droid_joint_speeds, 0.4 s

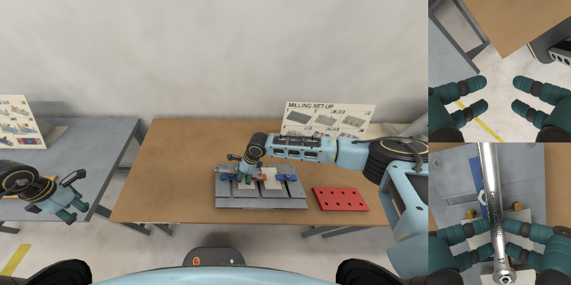R joints 78 40 -107 99 80 -62 73, 440 -127 67, 0 11 -99, 98 -19 -2, 10, tips 19 -16 109, 19 10 107, -19 14 108, -19 -14 107. L joints 81 114 -99 129 -99 74 -110, 271 450 162, 1 1 -100, -58 -82 -1, 29, tips 19 23 109, 19 -23 109, -19 -23 109, -19 23 109. Torso joints 822. Base. Head 0 50. Camera 126 1 668, 65 0 -76, 0 -100 0

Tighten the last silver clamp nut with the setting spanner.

[0.00, 0.00, 0.00, 0.00, 0.01, 0.01, 0.01, 1.00, 0.000, 0.003, -0.004, 0.000, 0.002, 0.003, 0.000, 0.000, 0.000, 0.000, 0.000, 0.000, 0.00, 0.00, 0.00, 0.00, 0.00, 0.00, 0.00, 0.74, 0.000, 0.000, 0.000, 0.000, 0.000, 0.000, 0.000, 0.000, 0.000, 0.000, 0.000, 0.000, 0.000, 0.000, 0.000, 0.000, 0.00, 0.00]
